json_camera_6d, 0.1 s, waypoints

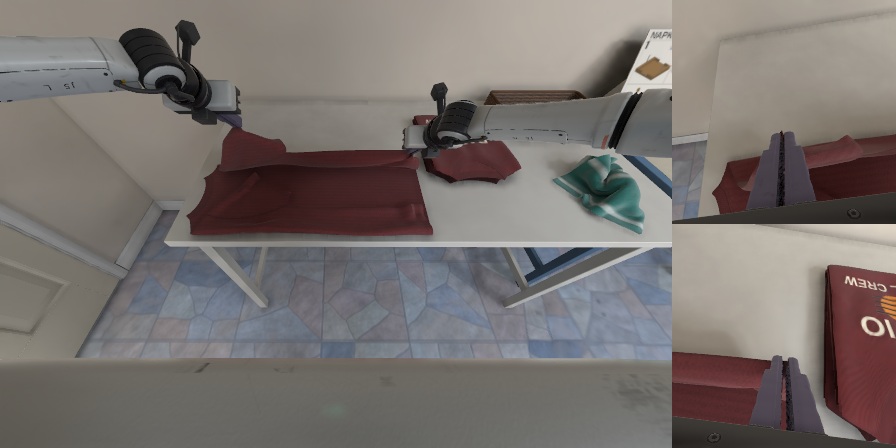R 230 -227 676, 1 -15 99, 100 1 0, 6. L -260 -265 578, 0 -14 99, 100 1 0, 3. Base. Head 0 55. Camera 1313, 0 -57 -82
{"right": {"position": [0.230, -0.227, 0.676], "rotation": [0.006, -0.989, -0.146, 1.000, 0.006, -0.005], "gripper": 0.006}, "left": {"position": [-0.260, -0.265, 0.578], "rotation": [0.005, -0.991, -0.135, 1.000, 0.005, -0.002], "gripper": 0.003}, "base": [0.000, 0.000, 0.000], "head": [0.001, 0.959]}

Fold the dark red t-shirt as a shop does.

{"right": {"position": [0.230, -0.212, 0.672], "rotation": [0.004, -0.987, -0.158, 1.000, 0.004, -0.004], "gripper": 0.007}, "left": {"position": [-0.260, -0.225, 0.568], "rotation": [0.005, -0.994, -0.109, 1.000, 0.006, -0.003], "gripper": 0.000}, "base": [0.000, 0.000, 0.000], "head": [-0.004, 0.953]}
